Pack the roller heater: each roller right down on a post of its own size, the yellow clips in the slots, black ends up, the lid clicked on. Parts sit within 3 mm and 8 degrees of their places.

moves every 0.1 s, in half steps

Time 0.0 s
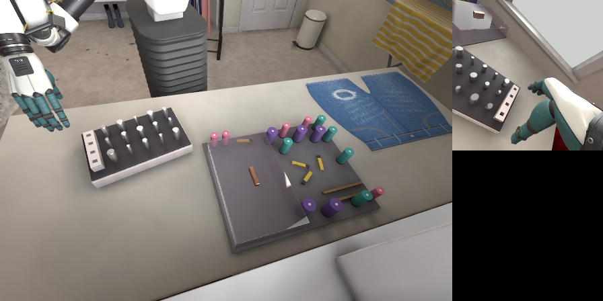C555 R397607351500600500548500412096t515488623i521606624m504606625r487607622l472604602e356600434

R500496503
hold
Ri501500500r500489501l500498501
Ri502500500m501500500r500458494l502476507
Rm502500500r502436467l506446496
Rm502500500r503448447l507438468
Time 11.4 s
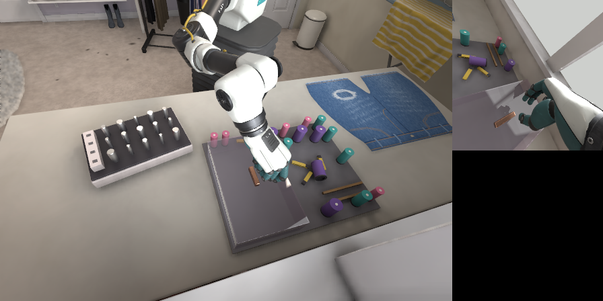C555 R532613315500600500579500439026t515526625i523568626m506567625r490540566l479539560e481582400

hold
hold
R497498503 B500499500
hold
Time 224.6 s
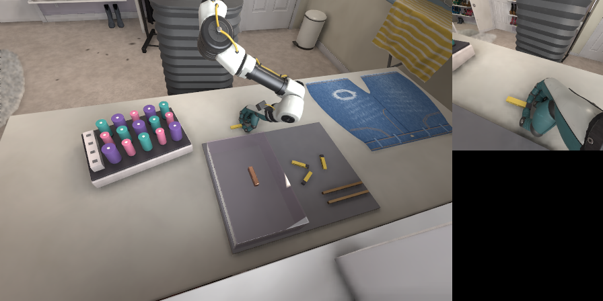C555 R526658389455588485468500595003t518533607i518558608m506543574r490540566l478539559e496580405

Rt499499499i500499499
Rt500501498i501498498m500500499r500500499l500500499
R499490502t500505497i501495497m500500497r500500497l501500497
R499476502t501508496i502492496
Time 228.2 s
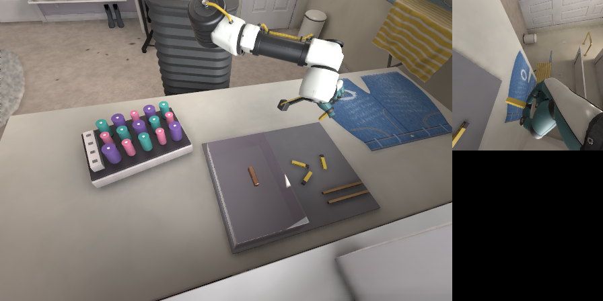C555 R589614369568572488518500598002t518534606i518557608m506545563r490543556l478542551e489563393

B488495424
B488495423
B488495426
B489495432
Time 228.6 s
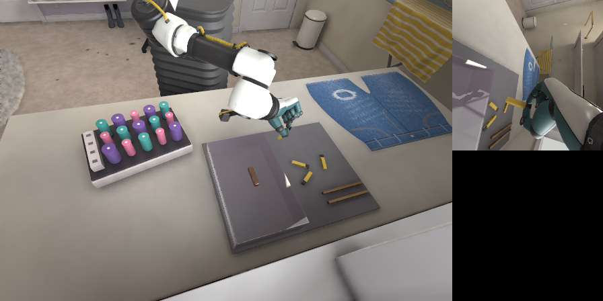C555 R549614346564572473538500592002t518534606i518557608m506545563r490543556l478542551e457563392

B491496443
B493497454
B495498469
B498499484
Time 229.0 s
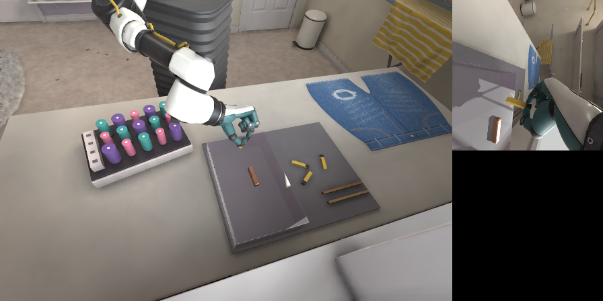C555 R522614337560572465551500586002t518534606i518557608m506545563r490543556l478542551e437563395

B499499491
B499498484
B497495469
R496496502 B495493454
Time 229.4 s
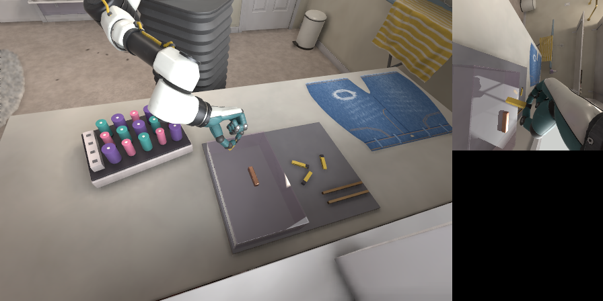C555 R513614334558572462555500583002t518534606i518557608m506545563r490543556l478542551e430563396

B494491442
B493491433
B492490426
B492489423
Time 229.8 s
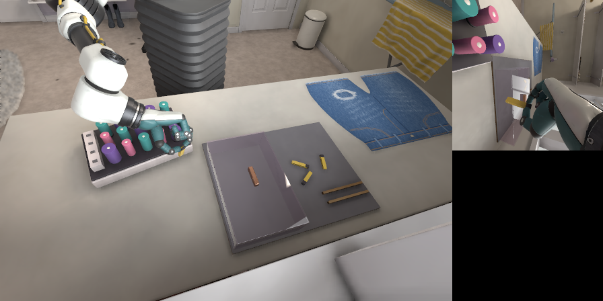C555 R474614327550572452569500572002t518534606i518557608m506545563r490543556l478542551e405563403

B492489423
B493490426
B493491433
B494492444
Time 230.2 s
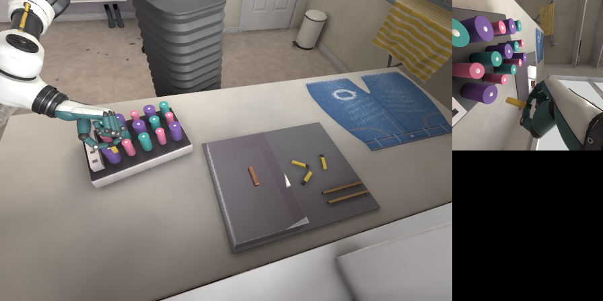C555 R431614327539572443583500556002t518534606i518557608m506545563r490543556l478542551e379563416

B495494457
B497496471
B499498485
hold
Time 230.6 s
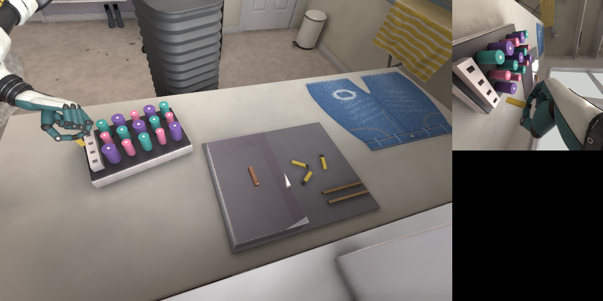C555 R411614331533572439588500548002t518534606i518557608m506545563r490543556l478542551e368563424

hold
hold
Ri501494496
hold
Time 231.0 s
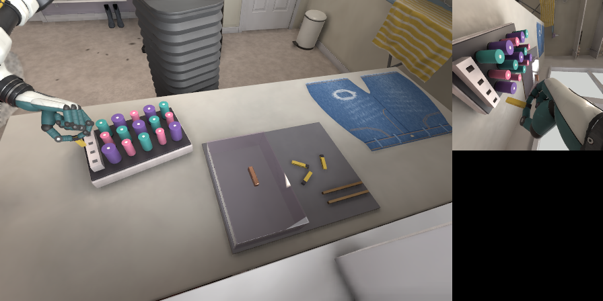C555 R412614330533572439588500548002t518534606i518557608m506545563r490543556l478542551e368563424

hold
hold
hold
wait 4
R503518497502500501500
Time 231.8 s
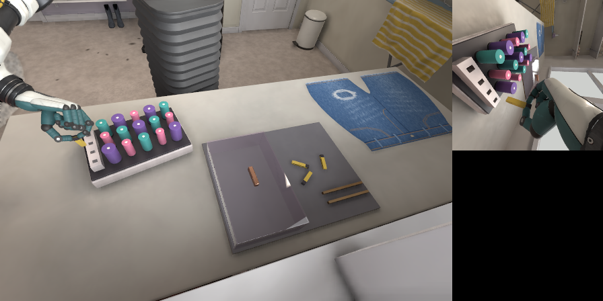C555 R412614330533572439588500548002t518534606i518557608m506545563r490543556l478542551e368563424

R505538488502498504500
R509552487
R510546485502498504500
R511532491t500504499
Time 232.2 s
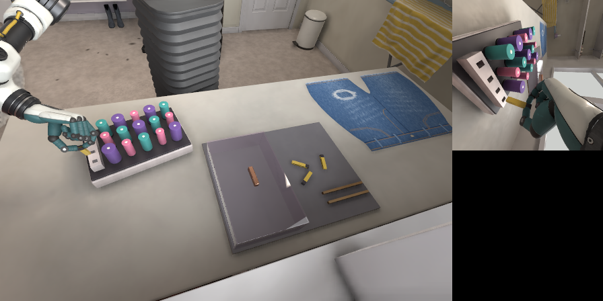C555 R412623328533573441587501549002t518534606i518557608m506545563r490543556l478542551e377570420

R514516493
R514506496
R514504496
R513504498
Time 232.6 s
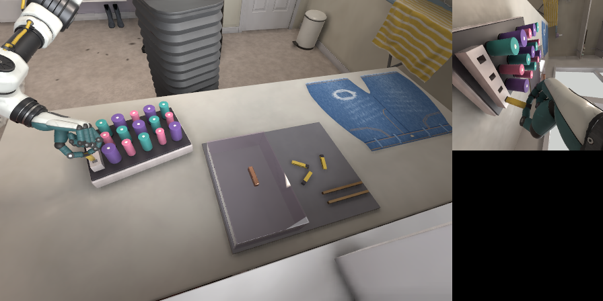C555 R415626326532574441587501549002t518534607i519557608m506545563r490543556l478542551e383573418

R510504498498500499500
R503502505487500494500
R495500515476500488500
R489498522469502484500t500505498
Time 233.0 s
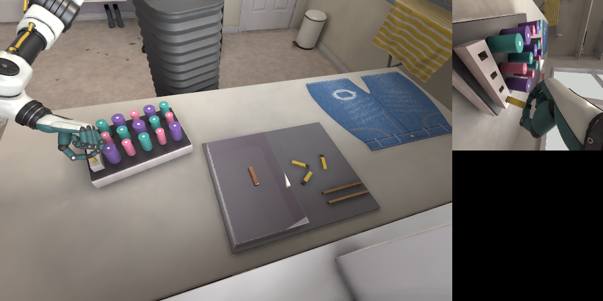C555 R416627326535569436587502549002t518534607i519556608m506545563r490543556l478542551e380573420

R489498522469500481500
R492498519472500484500
R494498513476500488500
R497496510
